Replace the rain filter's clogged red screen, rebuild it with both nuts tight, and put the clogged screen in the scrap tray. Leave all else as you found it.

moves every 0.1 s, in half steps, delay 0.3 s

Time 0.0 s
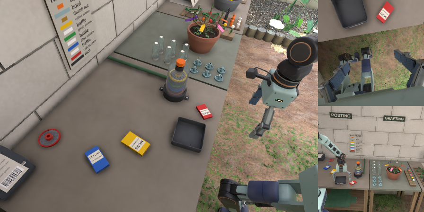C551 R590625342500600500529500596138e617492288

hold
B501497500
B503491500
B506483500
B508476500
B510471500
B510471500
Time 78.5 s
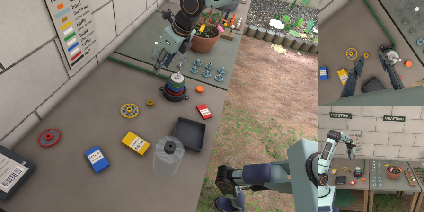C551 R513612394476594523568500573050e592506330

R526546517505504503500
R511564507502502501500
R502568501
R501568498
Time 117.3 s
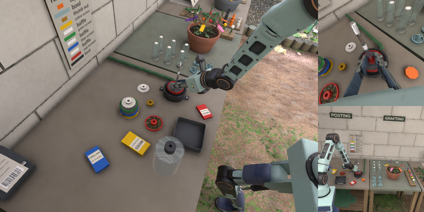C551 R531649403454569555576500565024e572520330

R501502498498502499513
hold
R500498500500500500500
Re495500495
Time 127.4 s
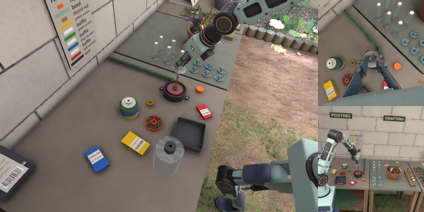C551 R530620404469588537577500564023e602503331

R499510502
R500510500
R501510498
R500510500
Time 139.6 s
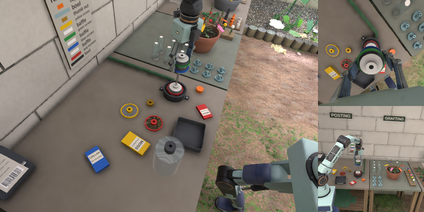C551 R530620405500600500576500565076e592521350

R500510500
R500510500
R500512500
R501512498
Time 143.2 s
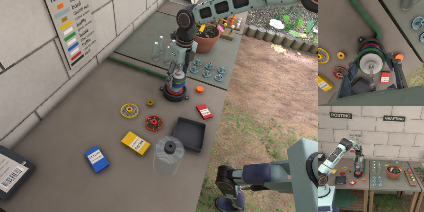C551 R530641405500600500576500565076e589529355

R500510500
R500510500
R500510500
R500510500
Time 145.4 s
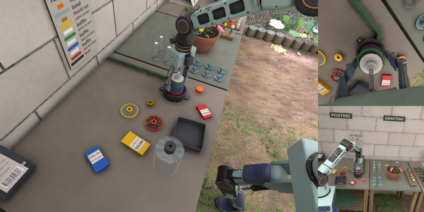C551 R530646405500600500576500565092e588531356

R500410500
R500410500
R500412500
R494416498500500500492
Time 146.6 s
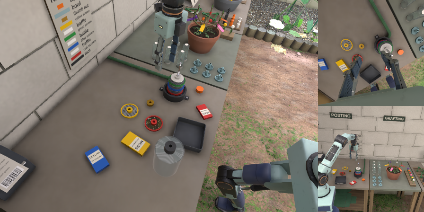C551 R511611393500600500567500574062e584522346

R411542447499482502500
R423548455499486502495
R446558469499490502500
R468562481501494502500
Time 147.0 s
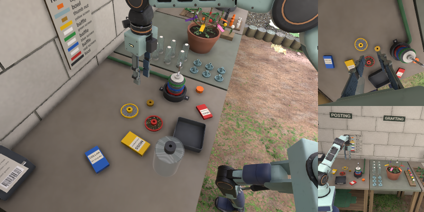C551 R489619380501600500555499583040e569534343

R487564494501496502500
R494564498
R498566499
R500558500
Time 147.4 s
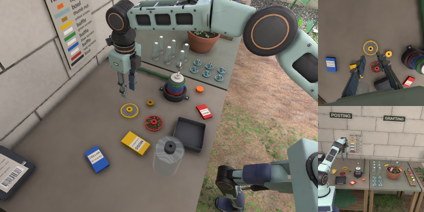C551 R479632374500600500550500587039e559546340

R502544501
R500528500
hold
hold
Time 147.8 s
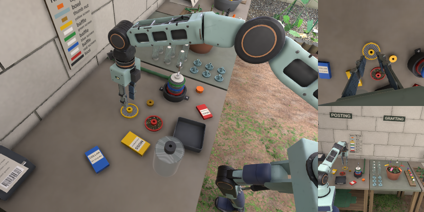C551 R479645374500600500549500587039e557551341

R500498500
hold
R500504500
R500518500
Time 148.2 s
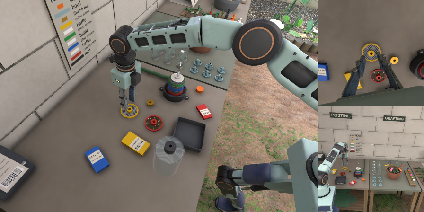C551 R479648374500600500549500587039e557553341

R500534500
R500542500
R502540501
R502530501
R499516502
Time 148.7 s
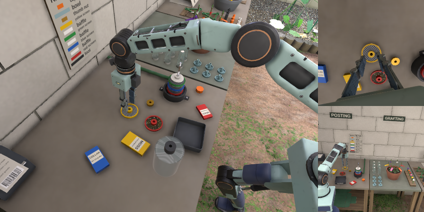C551 R479652374500600500549500587039e556555341

R500506500
R500502500
hold
hold
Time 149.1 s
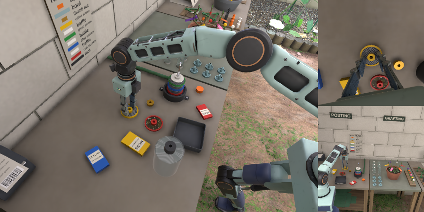C551 R479658374500600500549500587039e555558342

R500500500500500500478
hold
hold
hold
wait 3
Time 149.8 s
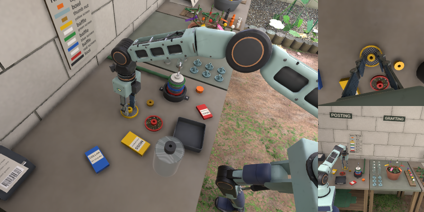C551 R479658374500600500549500587039e555558342

hold
hold
hold
R500500500500500500490
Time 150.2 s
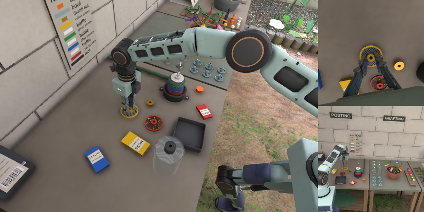C551 R479658374500600500549500587023e555558342

hold
hold
hold
hold
R500474500
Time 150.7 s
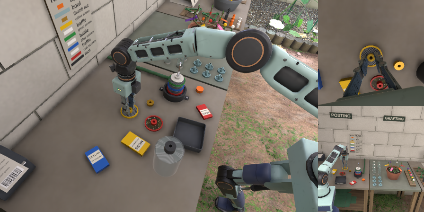C551 R479658374500600500549500587023e555558342

R500448500
R504426501
R509418505498502499500
R528416518498506499500
R550418530501510498500e545436516
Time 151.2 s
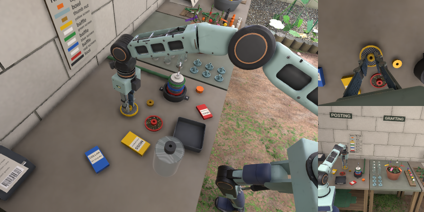C551 R479653374499600501549500587023e556555341

R570426541501514498500e559432520
R580430548498516499500
R584430551498518499500
R585430552499518498500
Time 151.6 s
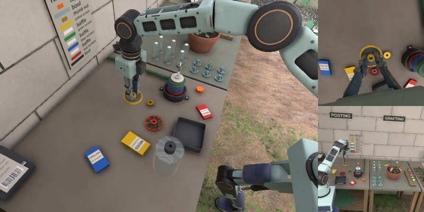C551 R485635378499600501553500585023e563542343

R584432549499516498500
R584432549501516498500
R584430549500516500500
R581436547500516500500
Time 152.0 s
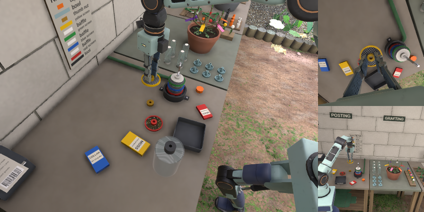C551 R503619388499600500563500577023e577528346

R571454544501514498500
R559476536499512498500
R534510521498508499500
R516534510
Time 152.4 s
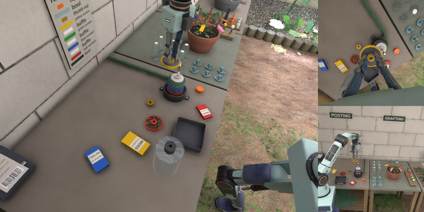C551 R521605399499600500572500569023e589518345

R505536503
R502526501
R500512500
hold
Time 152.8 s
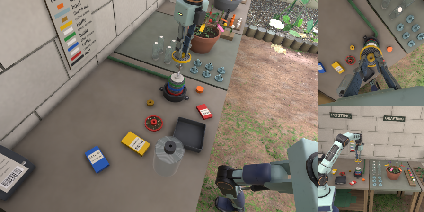C551 R530605404499600500576501565023e593517347

hold
hold
R500502500
R500506500
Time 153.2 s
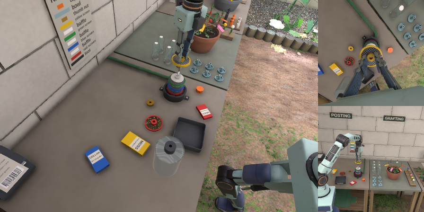C551 R530609405500600500576500565023e593517347

R500510500
R500512500
R500512500
R500512500
R500510500
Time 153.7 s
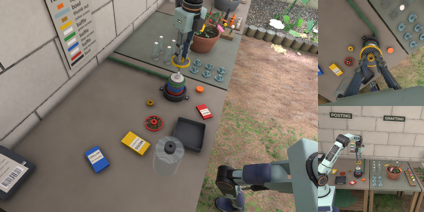C551 R530610405500600500576500565023e593518348

R500510500
R500510500
R500510500
R500510500
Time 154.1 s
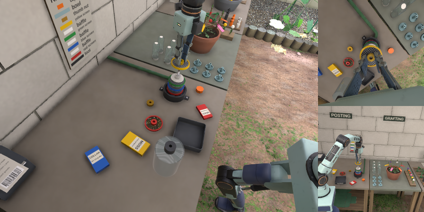C551 R530613405500600500576500565023e593518348

R500512500
R500512500
R500510500
R500510500
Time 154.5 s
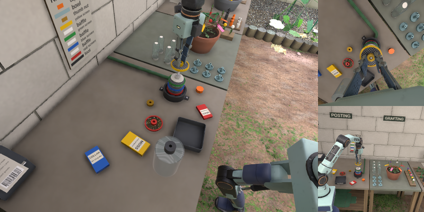C551 R530615405500600500576500565023e593519349

R501512498
R501512498e503504505
R500510500e502504507
R499510502e501504504
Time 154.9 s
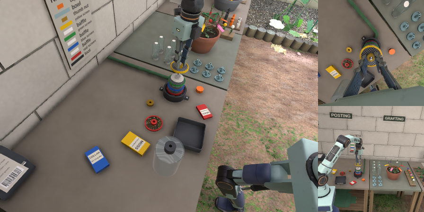C551 R530618405500600500576500565023e592520349

R500510500e499504502
R500512500e499504502
R500510500e499502502
R502510501e499502502
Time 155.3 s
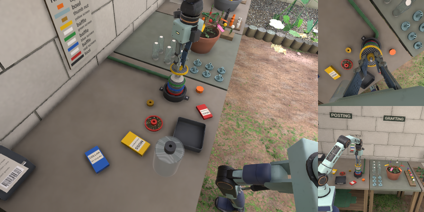C551 R530620405500600500576500565023e592521350

R502510501e499504502
R500512500e499504504
R498512499
R500512500
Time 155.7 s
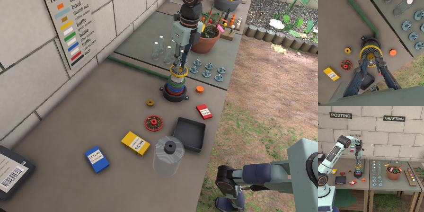C551 R530622405500600500576500565023e592521350

R500510500
R500510500
R500510500
R500512500
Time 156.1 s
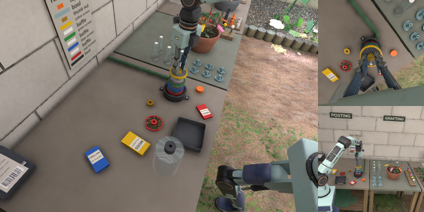C551 R530625405500600500576500565023e592522351

R500510500
R500510500
R500510500
R500512500
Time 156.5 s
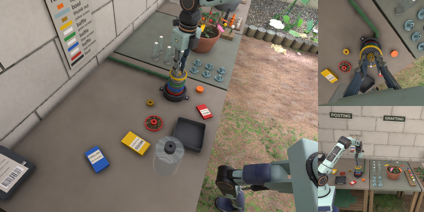C551 R530627405500600500576500565023e591523352

R500512500
R500500500
hold
hold
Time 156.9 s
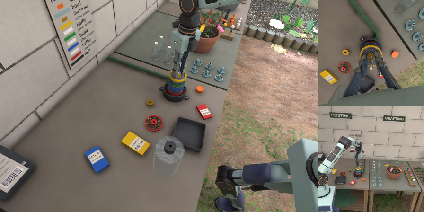C551 R530629405500600500576500565023e591524352

hold
hold
hold
R500500500500500500515
hold
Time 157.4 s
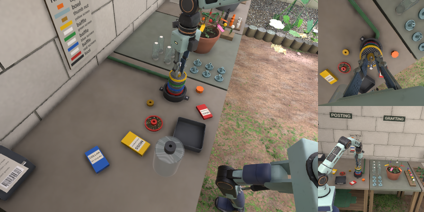C551 R530629405500600500576500565023e591524352

hold
hold
hold
hold
R500478500
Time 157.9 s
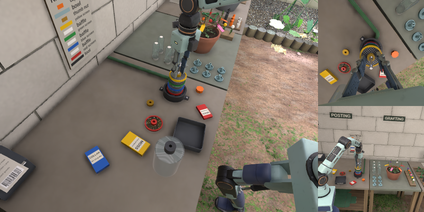C551 R530629405500600500576500565038e591524352

R500452500
R500430500
R499422498501498498500
R488426493501484498500
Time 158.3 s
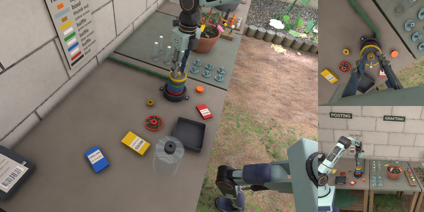C551 R530626405500600500576500565038e591523352

R476440483500466500503
R461474475500446500500
R451506468500430500505
R443524464498424499500
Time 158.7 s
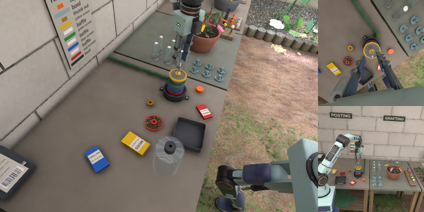C551 R528610403500600501571500571038e593518348

R443526464500422500507
R446528463500422500500e478528513
R446528463500422500500
R449536468500426500500
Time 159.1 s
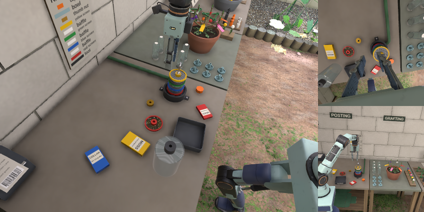C551 R517611396500600500526500597045e589521348

R452542471499434502500
R463550476499448502500
R477556484500464500503
R486562490500480500500
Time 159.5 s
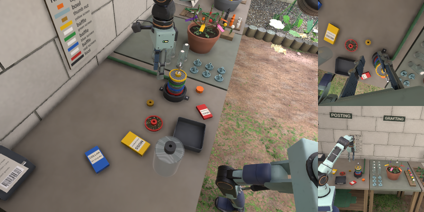C551 R506618389500600500469500595045e583527350

R495562497
R500564500
R500562500499500502500
R500560500
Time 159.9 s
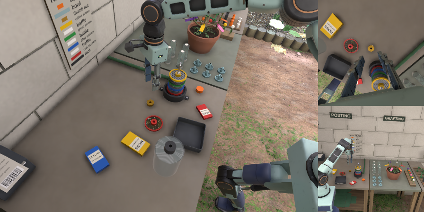C551 R501631386500600500448500585048e578534352

R502556501
R500540500
R500524500
R500510500
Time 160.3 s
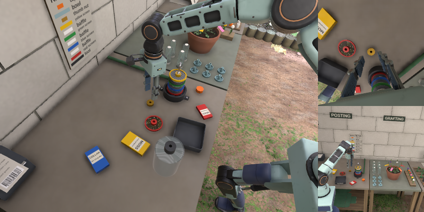C551 R501644386500600500448500585048e576540354

hold
hold
hold
R500516500
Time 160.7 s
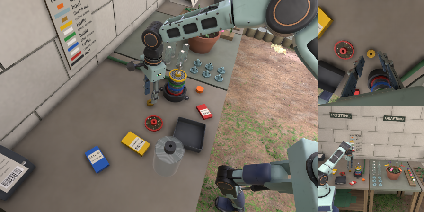C551 R501649386500600500448500585048e575542355

R500536500e495522509
R498544499e495526509
R500540500e494524507
R500528500
R500516500
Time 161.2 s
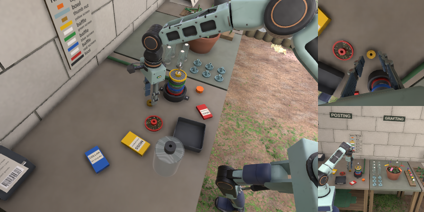C551 R501653386500600500448500585048e575545356

R500506500
hold
hold
hold
